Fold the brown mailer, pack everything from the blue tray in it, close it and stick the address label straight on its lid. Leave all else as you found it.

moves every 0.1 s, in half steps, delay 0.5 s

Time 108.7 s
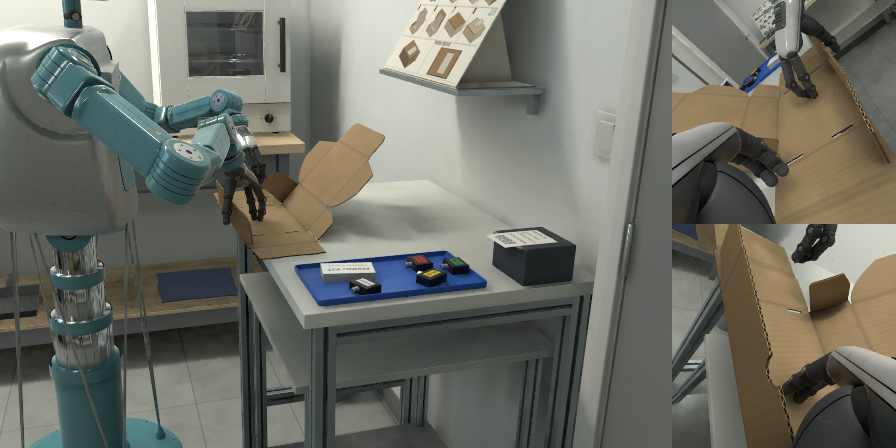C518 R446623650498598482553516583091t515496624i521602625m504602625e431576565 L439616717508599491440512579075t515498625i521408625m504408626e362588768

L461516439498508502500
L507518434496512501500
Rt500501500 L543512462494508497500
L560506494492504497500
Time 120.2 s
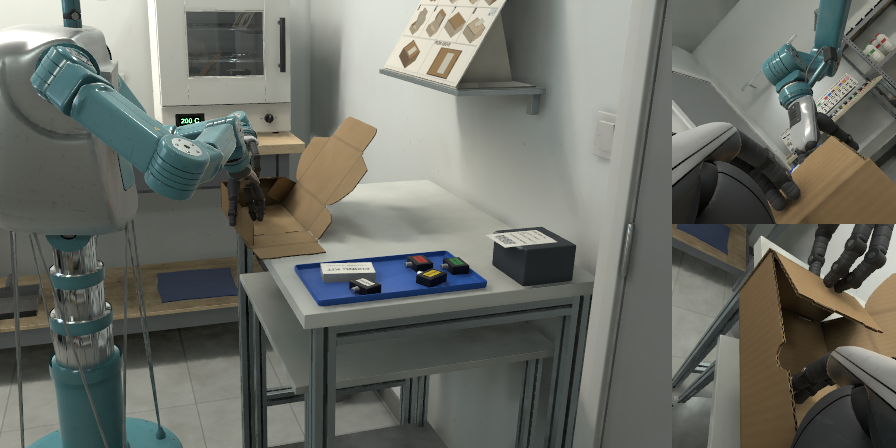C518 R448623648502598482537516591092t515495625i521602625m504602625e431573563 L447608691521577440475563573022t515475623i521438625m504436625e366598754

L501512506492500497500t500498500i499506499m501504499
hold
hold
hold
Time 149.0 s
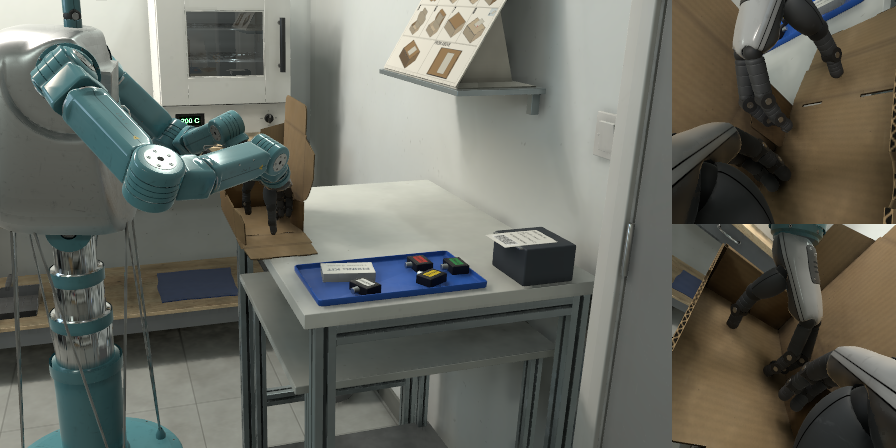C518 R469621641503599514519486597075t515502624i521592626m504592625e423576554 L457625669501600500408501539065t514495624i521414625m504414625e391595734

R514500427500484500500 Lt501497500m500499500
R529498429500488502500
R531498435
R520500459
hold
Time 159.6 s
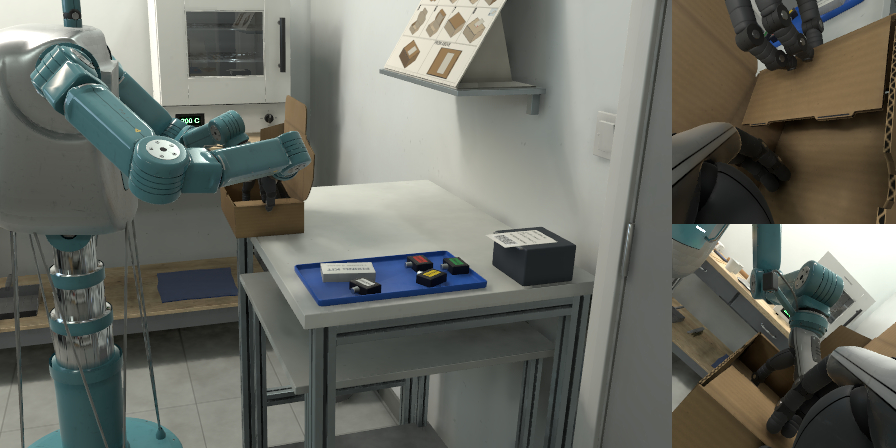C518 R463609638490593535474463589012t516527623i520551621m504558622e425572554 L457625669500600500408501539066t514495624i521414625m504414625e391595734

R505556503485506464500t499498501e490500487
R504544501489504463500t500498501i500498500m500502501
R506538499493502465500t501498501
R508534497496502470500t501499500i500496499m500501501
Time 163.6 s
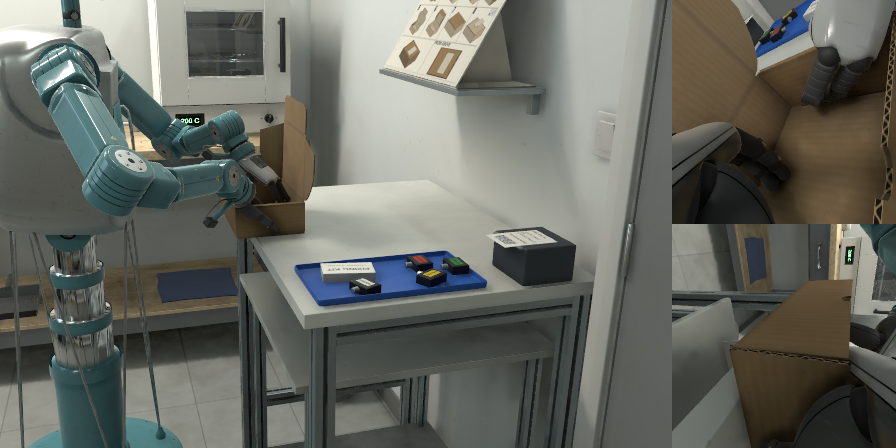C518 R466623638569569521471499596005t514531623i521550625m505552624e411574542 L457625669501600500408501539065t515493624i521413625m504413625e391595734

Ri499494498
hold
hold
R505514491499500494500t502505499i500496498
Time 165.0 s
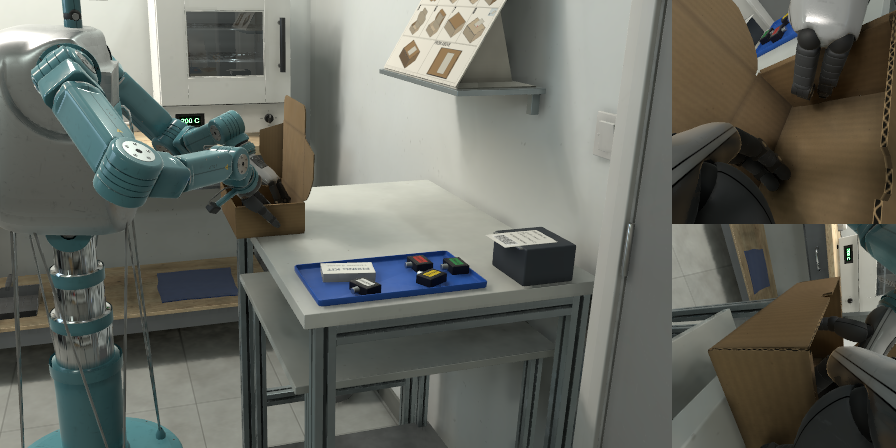C518 R466619637558580517472500596011t514529624i521555626m504556625e416570543 L457625669500600500408500539065t515493624i521413625m504414625e391595734

R518480467504530544500i500498501
R520488459506534544500i500498500
R520490457506534542500
R522490458506534542500
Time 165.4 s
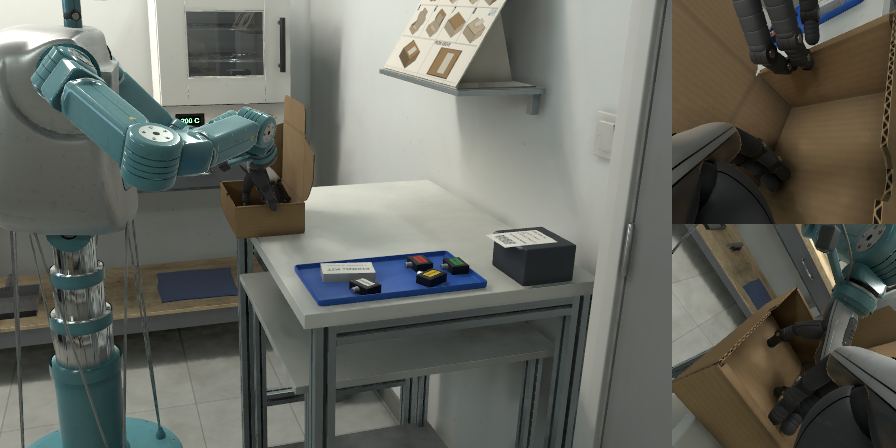C518 R464608636526596507475499597025t514524624i520564625m504564624e425564548 L457625669500600500408501539065t515494624i521413625m504414625e391595734

R522490458506536542500
R523490460508536541500
R528492466509536539500
R539498478511538535500
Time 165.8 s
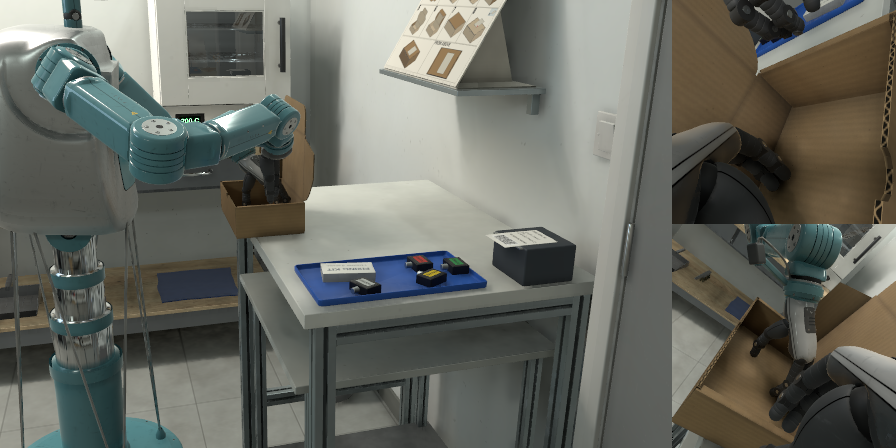C518 R465602629494600507496492600023t515528625i521566626m504566625e426562549 L457625669500600500408501539065t515494624i521413625m504414625e391595734

R552500493514540530500
R557502500516542530500e508506511
R557502502516542530500
R557500500514542528500
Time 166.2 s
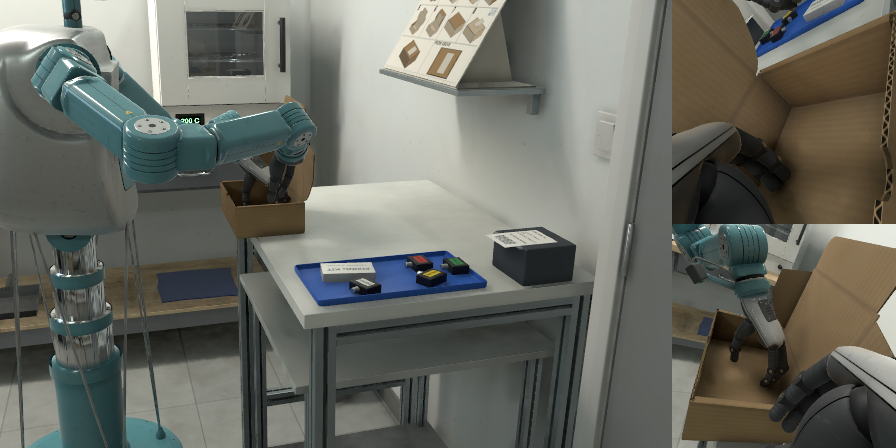C518 R469599621467593518525490596022t515528625i521565625m504566625e424561546 L457625669500600500408501539065t515494624i521413625m504414625e391595734

R557502500514542528500
R555502502516544528500
R552502509514540528500
R538506543508524517500
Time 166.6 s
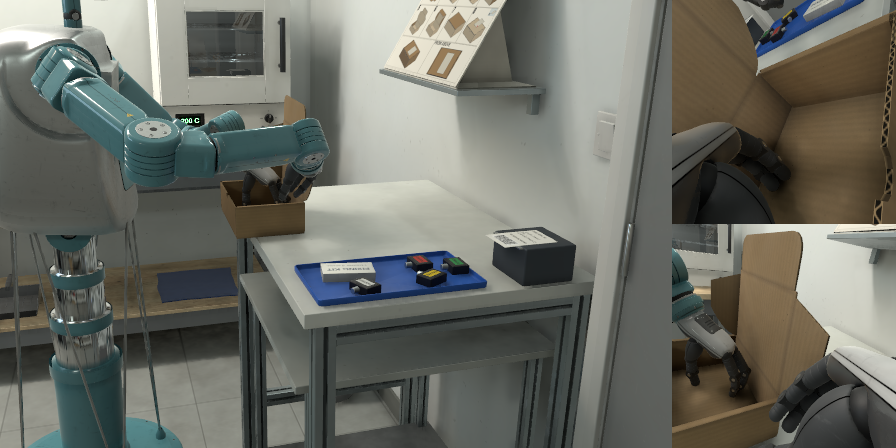C518 R478598618454580540554490583022t515528625i521565625m504566625e425563548 L457625669500600500408501539065t515494624i521413625m504414625e391595734

R526508583
R518510602500502500500
R513508593e527504547
R486504546499500496500
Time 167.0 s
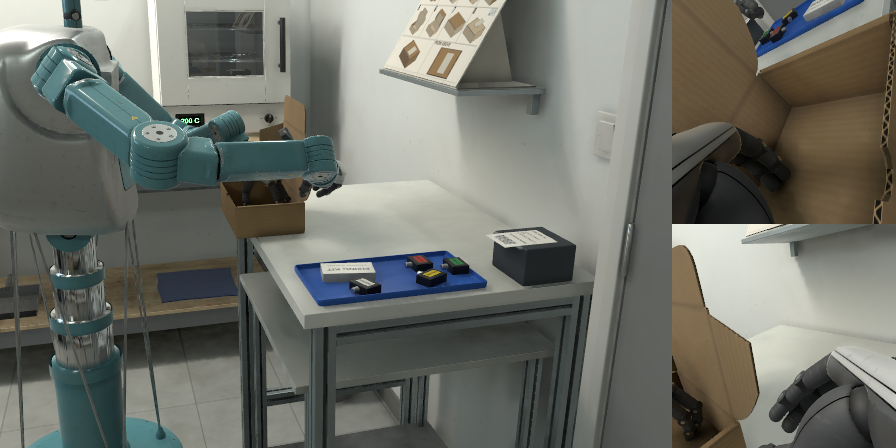C518 R489597619455563563579496561022t515528625i521565625m504566625e426565550 L457625669500600500408501539065t515494624i521413625m504414625e391595734

R461496497501498492500
R449490469506496483500
R447486465509492475500
R442492472508492471500
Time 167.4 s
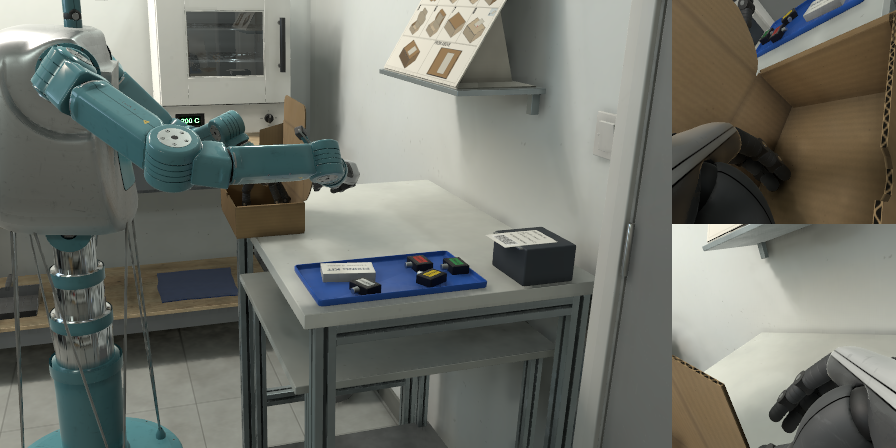C518 R496598634457557570585500553022t515528625i521565625m504566625e431568559 L457625669500600500408501539065t515494624i521413625m504414625e391595734

R437498481508492473500
R436508487509492475500t501495500
R437514495508494473500t502493501
R441516512510496468500t502492501e456512474
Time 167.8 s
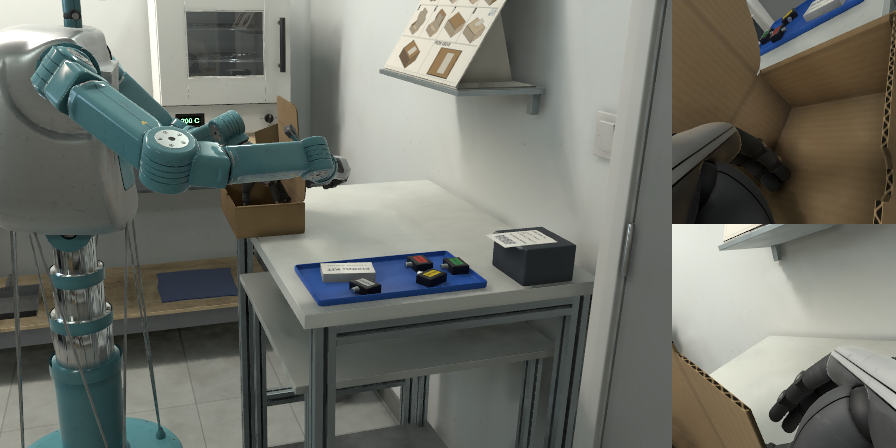C518 R489598637460559570584494554021t515529625i521565625m504566625e427568554 L457625668500600500408501539065t515494624i521414625m504414625e391595734

R448514533511496464500t501497501i501499500
R459516550511496462500t500501500
R471514554511498466500
R487510536507500479500
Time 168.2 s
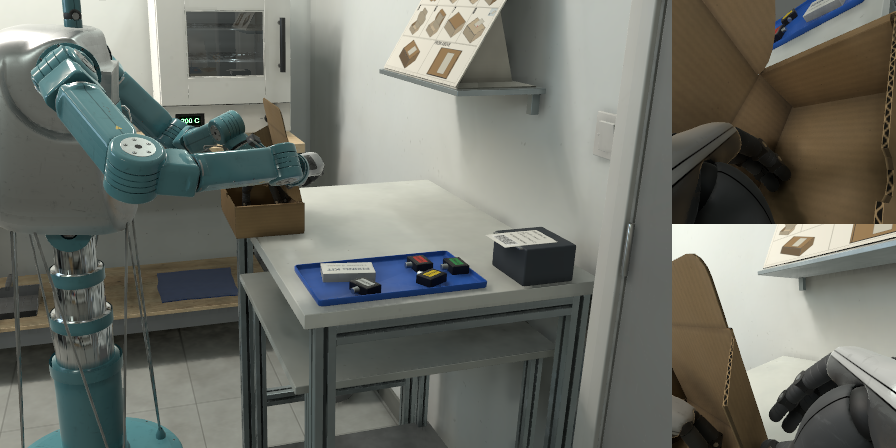C518 R477597633469563572578473557018t514533624i521565625m504566625e416569543 L457625668500600500408501539065t515494624i521414625m504414625e391595734

R500504512501500496500
R515496476494500517500m500501501
R527492448489498534500
R542490436488500542500
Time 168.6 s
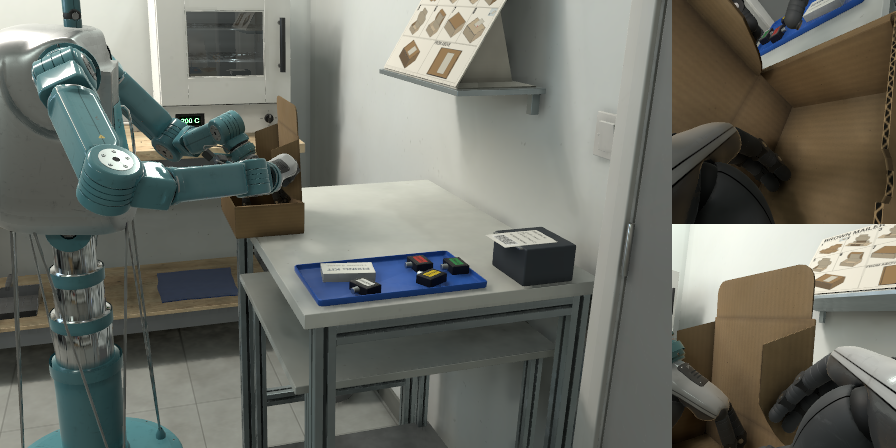C518 R467599638485564576566450556023t516527625i521564625m504566625e407575540 L457625668500600500408501539065t515494624i521414625m504414625e391595734

R548488437489502540500
R531492461493502525500
R512498486497500510500
hold
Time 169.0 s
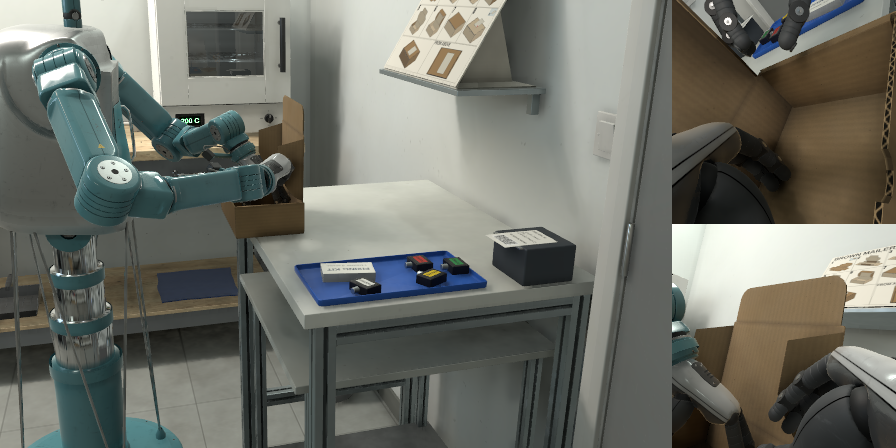C518 R466600639486564576566449555022t516528624i521565625m504565625e408574540 L457625668500600500408501539065t515494624i521414625m504414625e391595734

hold
hold
hold
hold
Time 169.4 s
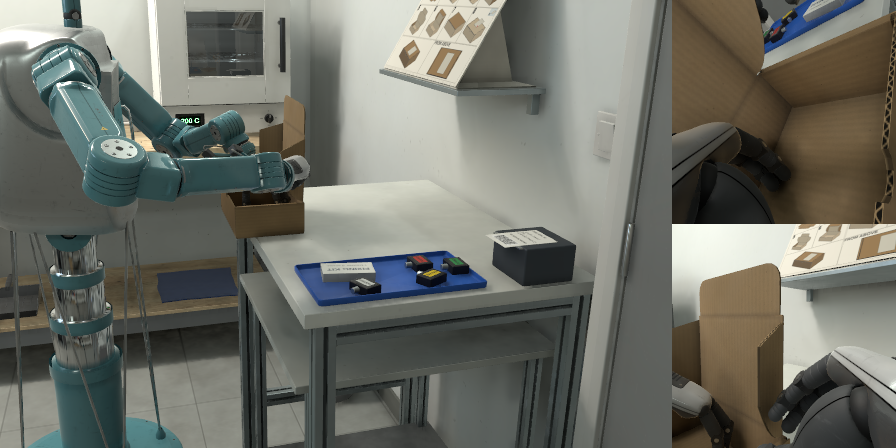C518 R472598628472563572576468557022t516528624i521565625m504565626e411569539 L457625668500600500408501539065t515494624i521414625m504414625e391595734

R504502501
hold
R502502502
hold
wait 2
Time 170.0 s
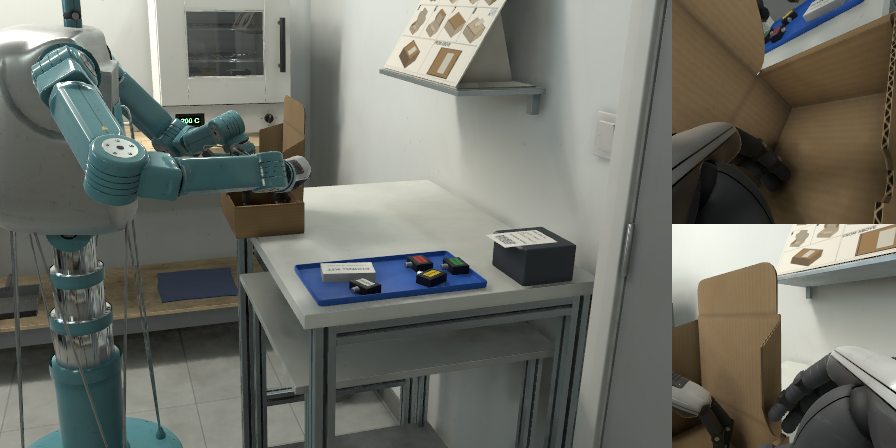C518 R472598628471563572576469557022t516528624i521565625m504565626e411569539 L457625668500600500408501539065t515494624i521414625m504414625e391595734

L497526505e483516494
Le470532476
Le460542459
L497524505e457542450
Le456538446
Le461530453
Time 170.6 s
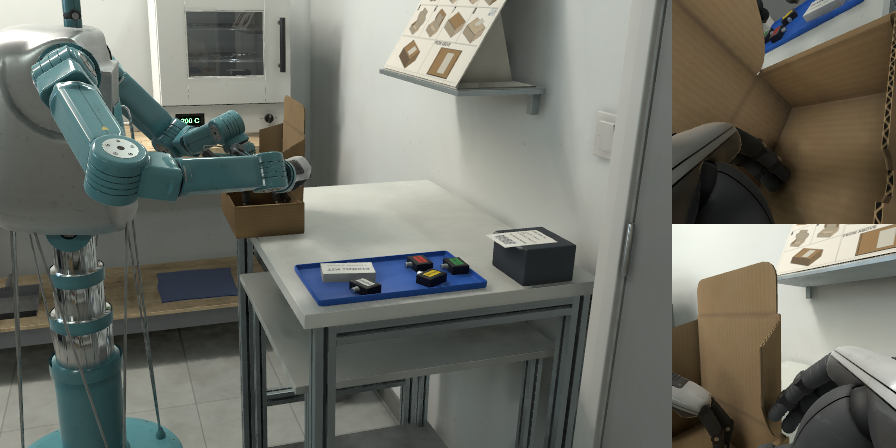C518 R473598628471563572576469557022t516528624i521565625m504565626e411569539 L457625668500600500408501539065t515494624i521414625m504414625e390595733

L497526505
hold
hold
R500490468481504491500t499495500i500506500m500505500 L490496503504514499500t500499500i500499500e508492527
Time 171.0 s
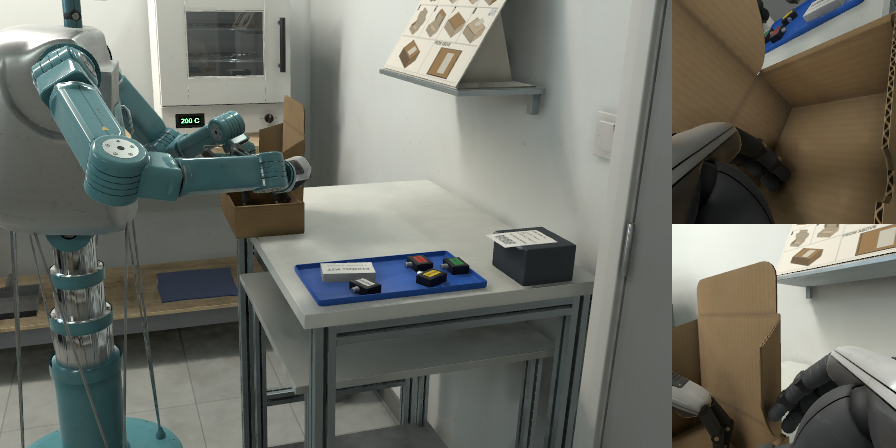C518 R473598628471563572576469557022t516528624i521565625m504565626e411569539 L457625668500600499408501539065t515494624i521414625m504414625e386601726

R495480436459508481500t499489500i500512500m500511500 L484466500510528497500t500502500i500496500m500496500e531474550
R491474422451510479500t500484500i500516500m500515500 L481434493509534495500t500506500i500494500m500494500e545460550
R492478426455508480500t500482500i500517500m500516500 L478424487509536495500t500507500i500493500m500493500e545460532
R503490447470506486500t500482500i500517500m500518500 L471436482511542492500
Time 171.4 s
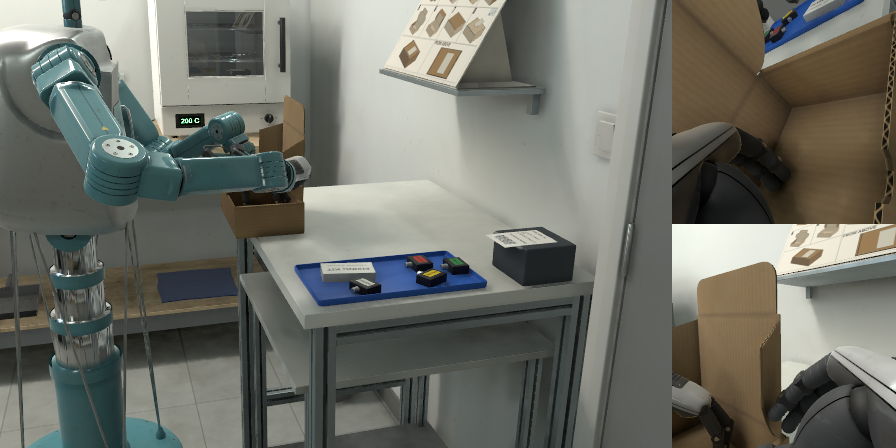C518 R473598628471563572576469557022t516528624i521565625m504565626e411569539 L457625668500600500408501539065t515494624i521414625m504414625e382604719

R514504472483502494500 L461454479511548490500i500498500
R518510483490500499500 L450472475511550488500
R518510485492502499500 L439484470510550486500
R518510485492502497500 L429492468508550487500
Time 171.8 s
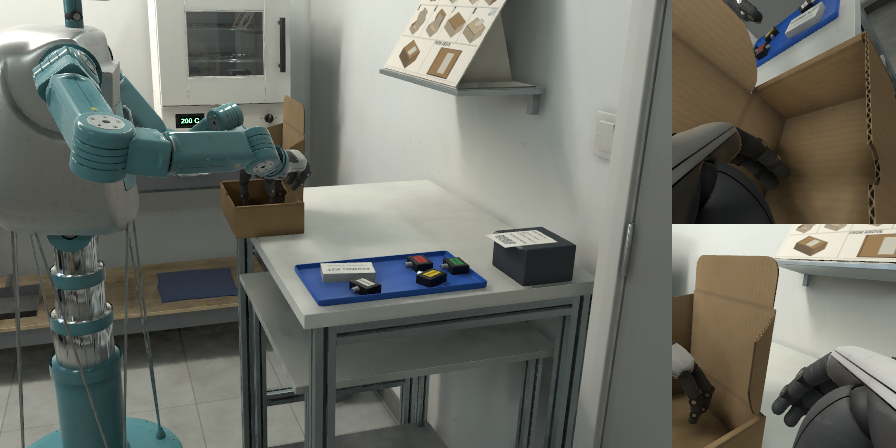C518 R472595617481581556576476560041t515519624i521576626m504575626e407555531 L455618668503600505415500553070t515495624i521410625m504411625e388599727

R518510485492502497500 L425504466506548487500
R518510485490502497500 L436532473506544487500
R518510485490502497500 L453558480506538487500
R518510487492500499500 L483578494503524492500
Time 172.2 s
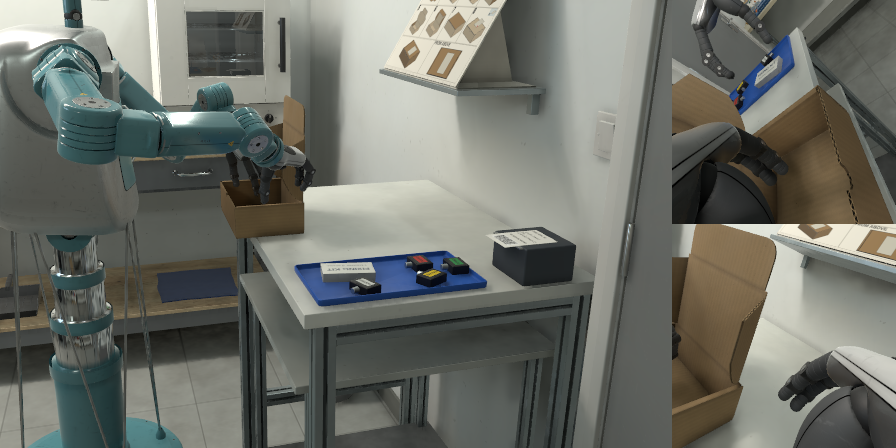C518 R474595608488590542576481562075t515502625i521592626m504592626e405550529 L447607664513599510438500578080t515500624i521406625m504406625e392595731

R518510485492500499500 L515582508501512496500
R518510485492502497500 L547558520
R520512485492502497500 L562526522t495500500
R520512487492502497500 L570508525t493500500
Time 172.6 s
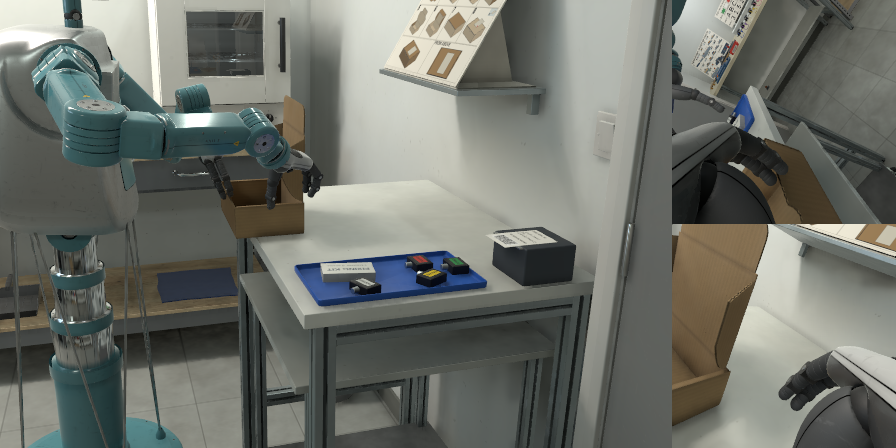C518 R478597605490593537577484562077t515501624i521592626m504593626e407551530 L432609657528596509469500595080t515500624i521406625m504406625e389596734

R522512485492502497500 L570506525t497500500i497501500
R518510485492502497500 L561500520t499500500
R516508486490502497500 L559500520t501500500
R518510485490502499500 L561502520m501501500
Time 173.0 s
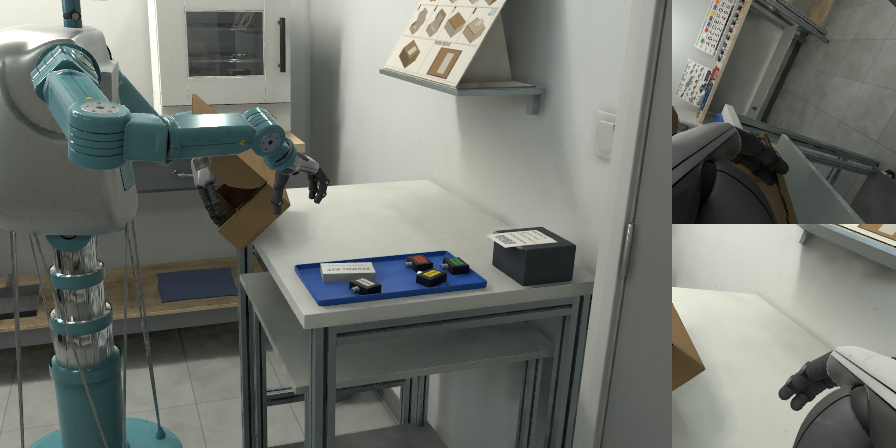C518 R481599601492595531577487562077t515501624i521592626m504593626e408553531 L432622657533594506482500598081t520501624i522406625m503405625e383598738

R520512485492500499500 L561500520
R520510485492500497500 L559500520
R518510485492502497500 L555500519i499501500
R516510486492502497500 L546502514
